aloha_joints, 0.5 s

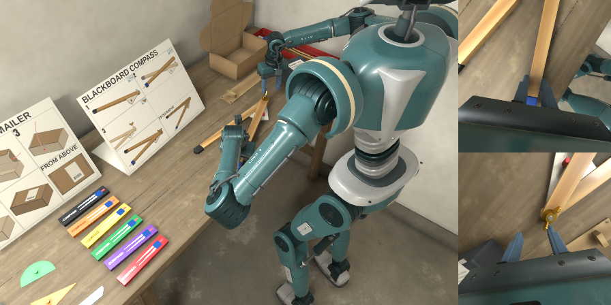R joints 71 18 -94 71 -104 75 -108, 509 -75 47, -1 1 -100, 27 96 1, 48. L joints -15 61 -23 126 -130 54 -14, 306 233 24, 26 -36 -90, -81 -58 0, 22. Torso joints 462. Base. Camera -357 776 976, 54 -40 -74, -59 -80 0
[-0.256, 1.056, -0.403, 2.196, -2.278, 0.944, -0.251, 0.20, 1.235, 0.313, -1.637, 1.245, -1.809, 1.312, -1.892, 0.44, 0.462, 0.000, 0.000, 0.000]

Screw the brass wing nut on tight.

[-0.253, 1.049, -0.411, 2.182, -2.286, 0.953, -0.246, 0.00, 1.232, 0.329, -1.674, 1.411, -1.849, 1.317, -1.904, 0.44, 0.461, 0.000, 0.000, 0.000]
